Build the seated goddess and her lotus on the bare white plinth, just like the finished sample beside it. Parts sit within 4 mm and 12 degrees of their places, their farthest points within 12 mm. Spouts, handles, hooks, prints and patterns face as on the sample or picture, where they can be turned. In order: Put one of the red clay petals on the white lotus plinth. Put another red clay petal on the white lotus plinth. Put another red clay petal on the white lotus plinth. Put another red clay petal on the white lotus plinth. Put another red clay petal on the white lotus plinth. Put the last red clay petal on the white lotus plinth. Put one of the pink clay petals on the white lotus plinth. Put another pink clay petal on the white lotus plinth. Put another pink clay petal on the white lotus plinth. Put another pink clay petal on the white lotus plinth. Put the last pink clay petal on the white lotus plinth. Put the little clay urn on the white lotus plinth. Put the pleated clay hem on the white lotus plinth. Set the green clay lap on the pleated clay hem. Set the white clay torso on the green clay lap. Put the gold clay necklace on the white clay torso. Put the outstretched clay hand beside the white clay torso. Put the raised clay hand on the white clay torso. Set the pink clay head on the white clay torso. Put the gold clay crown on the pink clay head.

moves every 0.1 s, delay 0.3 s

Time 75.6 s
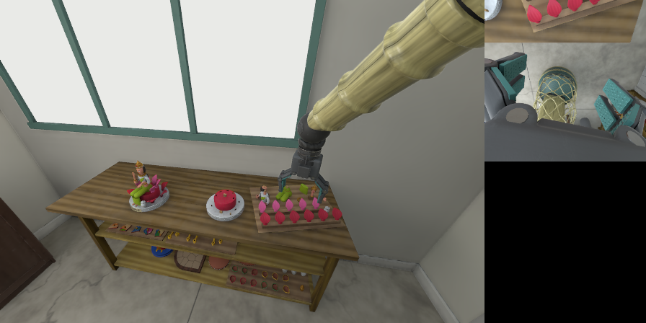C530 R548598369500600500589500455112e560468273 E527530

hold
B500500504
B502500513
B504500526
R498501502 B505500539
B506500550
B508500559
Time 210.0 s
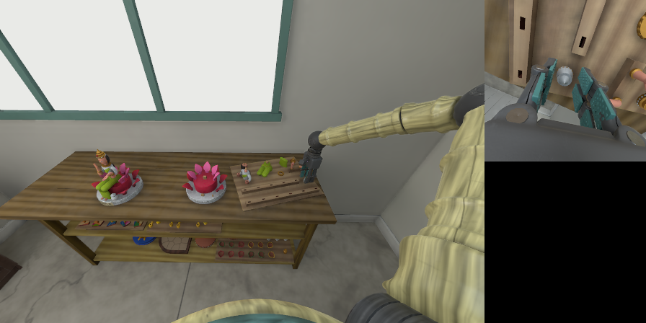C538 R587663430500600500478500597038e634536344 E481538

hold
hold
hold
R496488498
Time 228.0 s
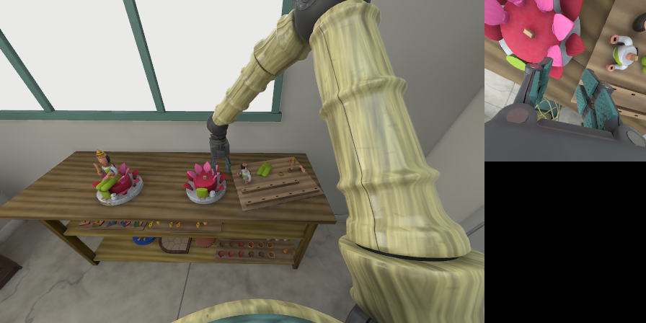C538 R476636416499600502596501529049e540496353 E481538

R552511537500481500500e544528515
R551512537500481500500e543530513
R551512537500481499500e537530511
R548511535500482499500e532528509
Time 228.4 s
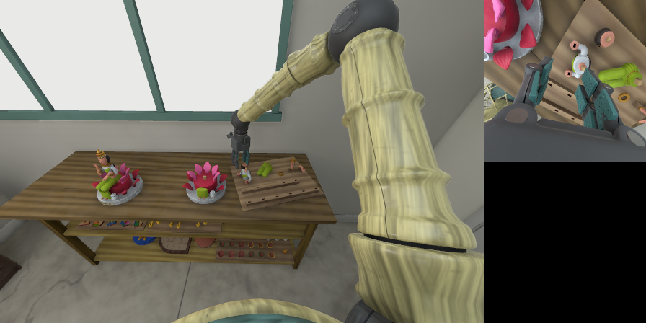C538 R499639433499600501583500555049e560506361 E481538

R542509531501484499500e526524507
R535508525501487500500
R525508518500491500500
R517508513500493499500
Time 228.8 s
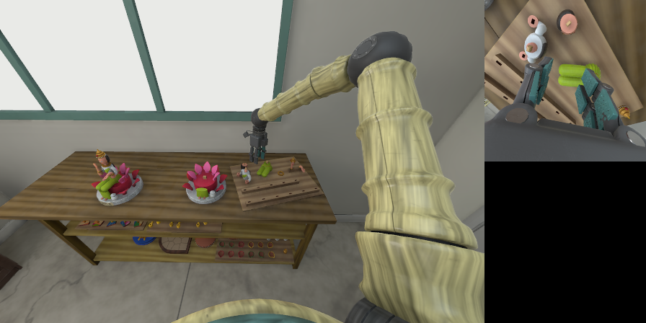C538 R524645451500600500562501578049e580522367 E481538

R511506509501495499500
R506504505
R503501501
hold
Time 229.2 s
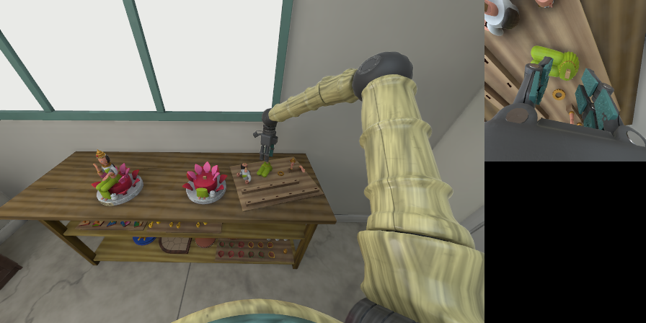C538 R534648458500600499552501586049e584528369 E481538

hold
hold
hold
hold
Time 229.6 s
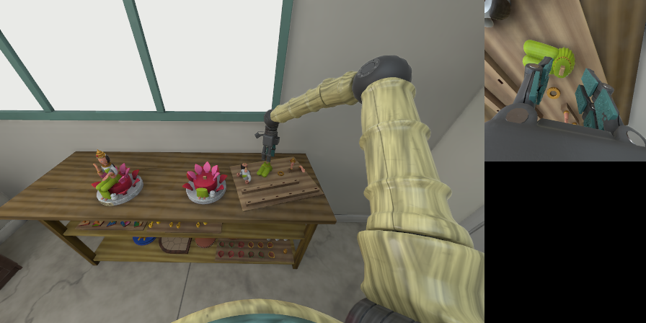C538 R536650460500600500550500587049e585529369 E481538

R498499500
hold
hold
hold
R499508497500499500500
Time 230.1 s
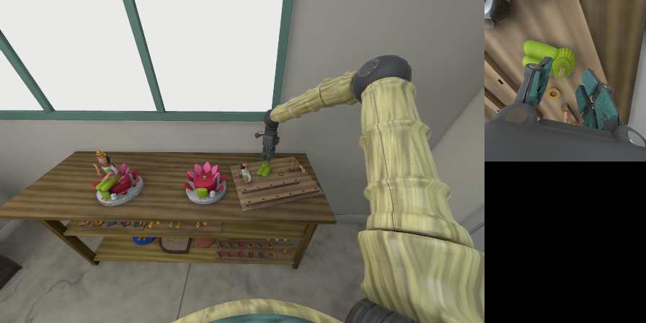C538 R536649460500600500550500587049e584529369 E481538

R498516496500498500500
R498520496
R499520498500499500500
R500517499
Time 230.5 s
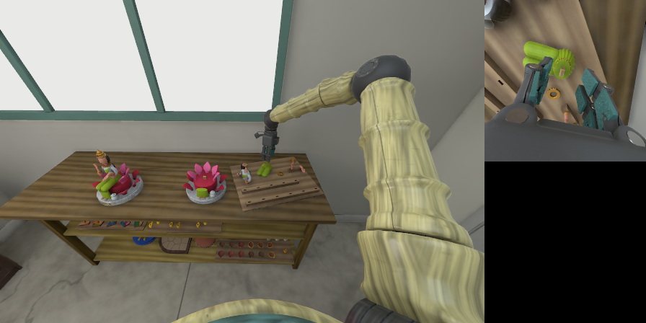C538 R535651459500600500550500587049e584529369 E481538

R500511500
R499505499e503505501
hold
hold
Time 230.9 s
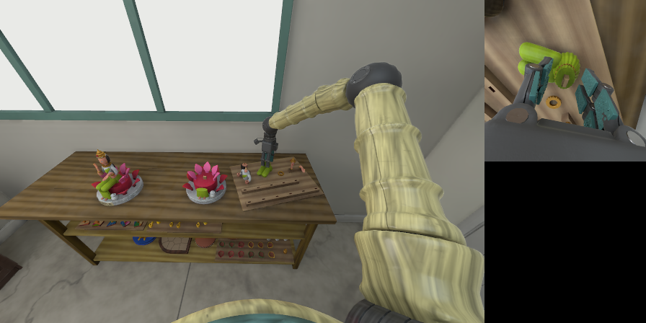C538 R535660458500600500548500588049e583534371 E481538

R499499500500500500469
R499499500
hold
hold
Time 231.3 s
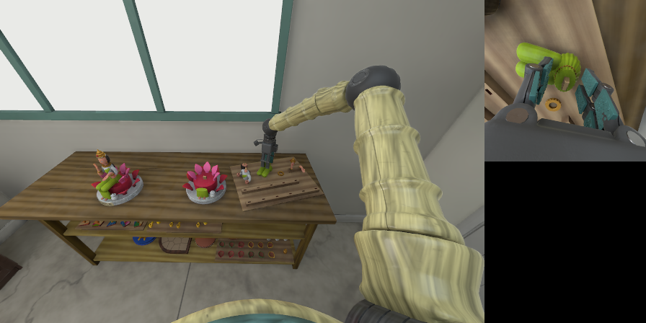C538 R535661458500600500548500588049e583535372 E481538

hold
hold
R498487499
R494474497500499500500
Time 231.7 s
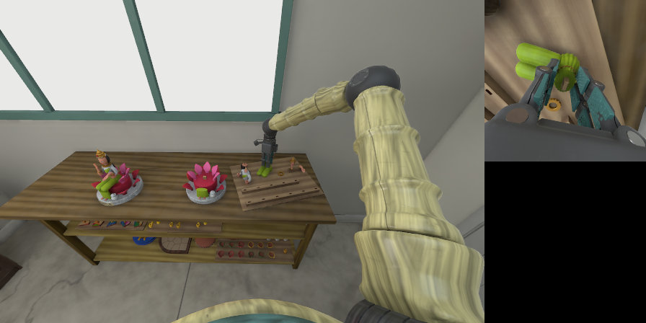C538 R535661458500600500548500588030e583535372 E481538

R484461492500497501500
R473455487500496500500
R462455482500495500500e489472490
R453459479499493500500e486475491
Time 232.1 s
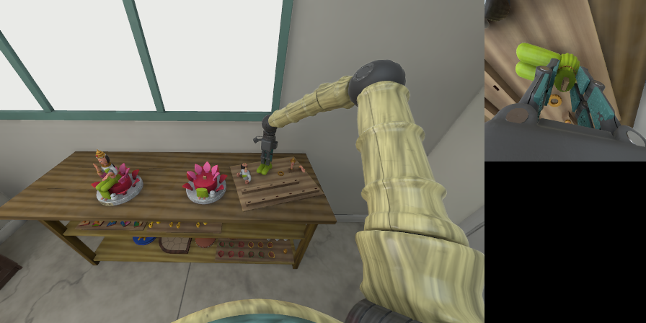C538 R532651457500600500546500589030e583529369 E481538

R448470476499492500500e480480494
R444478474499492500500e475482496
R442482473500492500500e472485497
R441482473500491500500
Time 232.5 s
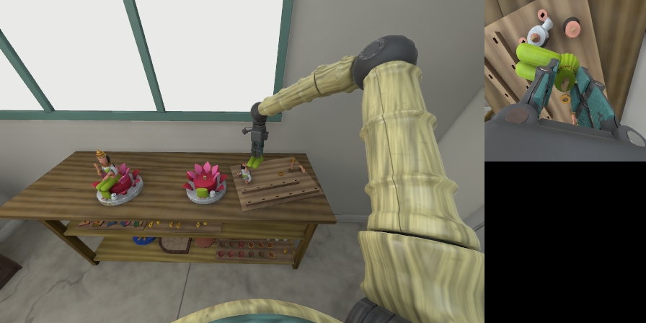C538 R516636449500600500539500592030e580520366 E481538

R442485472499491501500
R442487472499492501500
R442492472500492500500e467494499
R442497472500491500500
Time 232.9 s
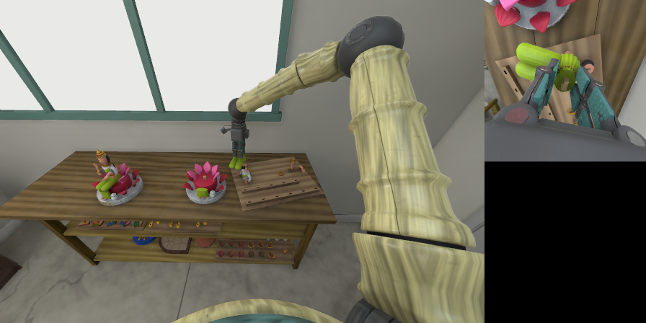C538 R488628436500600500525500597030e564511364 E481538

R447504475500492501500
R454510479500493501500
R466514484499495501500
R477515489499497500500
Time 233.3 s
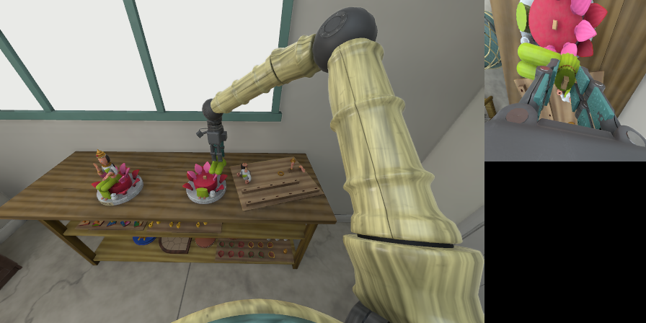C538 R466627425500600500514500599030e552509363 E481538

R487514494500498500500e490509505
R493513496
R497509498500499501500
R498507498
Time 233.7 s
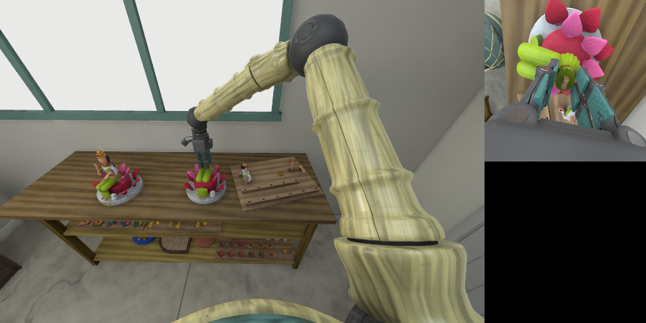C538 R452633419500600500507500600030e540511364 E481538

hold
hold
hold
hold
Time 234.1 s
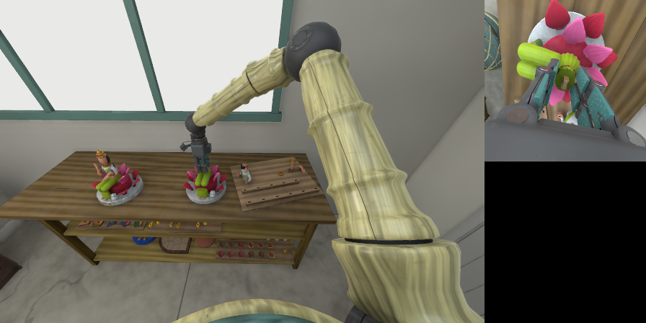C538 R451638418499600500506500600030e538514366 E481538

R500499500
hold
hold
R500499500
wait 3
R500500499499500500500
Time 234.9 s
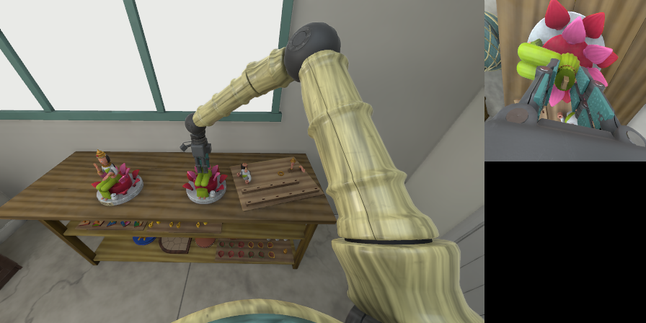C538 R451638418500600500506500600030e538514366 E481538

R498502500
R497503500499500501500
R498504500
R500504500
R500504499
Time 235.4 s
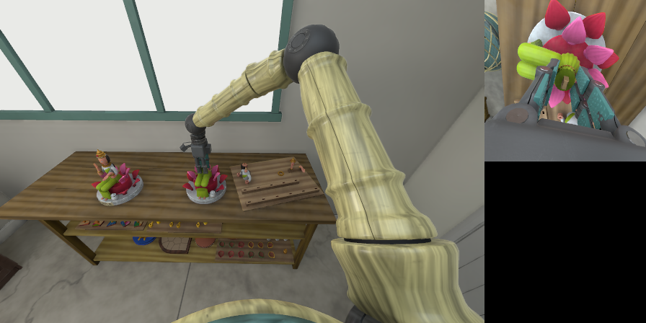C538 R450639418499600499506501600030e537515366 E481538

R500504499
R500505500
R500506500
R500506499
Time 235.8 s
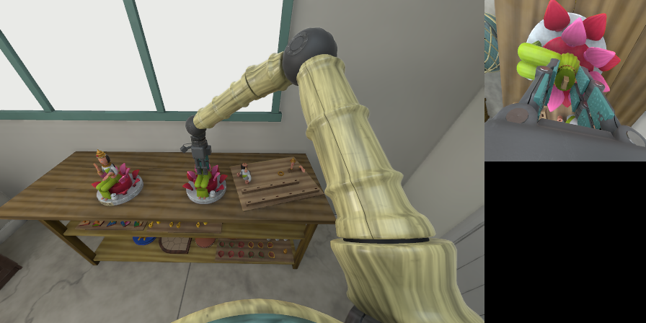C538 R450641418499600499506501600030e537517367 E481538

R500506499
R500505499
R500505500
R500507500
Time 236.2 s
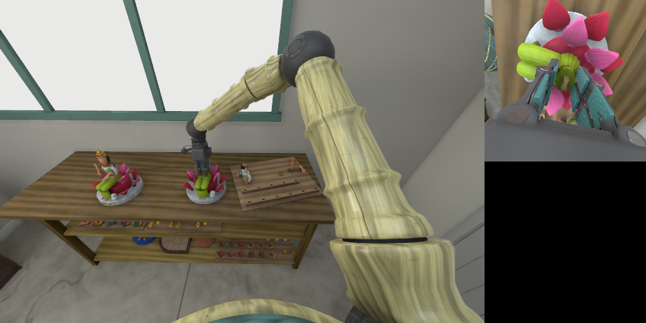C538 R450644418498600499506501600030e536518368 E481538

R500509499
R500500500
hold
hold
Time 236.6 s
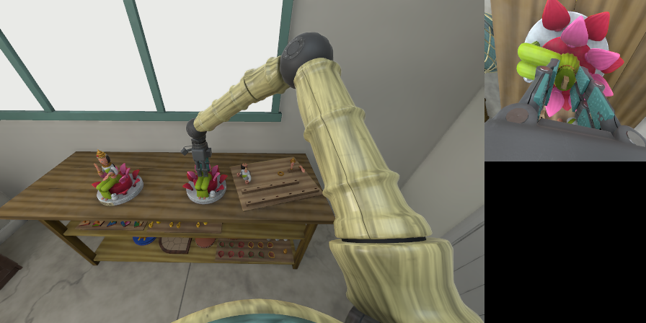C538 R450644419499600499506501600030e536519369 E481538

hold
hold
hold
R500499500
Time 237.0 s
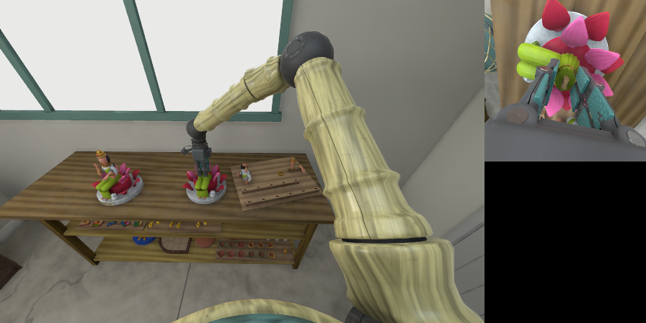C538 R450644419499600499506501600030e536518368 E481538

hold
hold
hold
R500500500500500500511
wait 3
R500498500
R502488500
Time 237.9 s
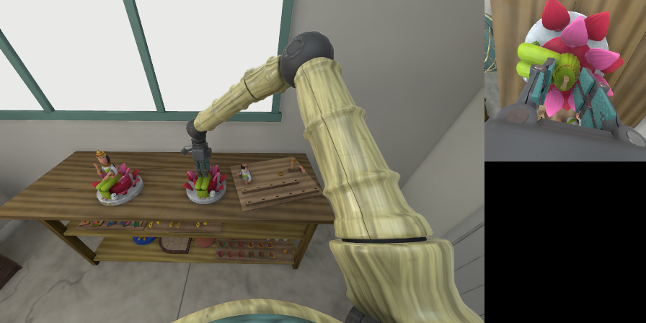C538 R450644419499600499506501600041e536518368 E481538

R507478502500501500509
R524476508500504499500
R542482515500507499500
R554495520500509500500e539495499
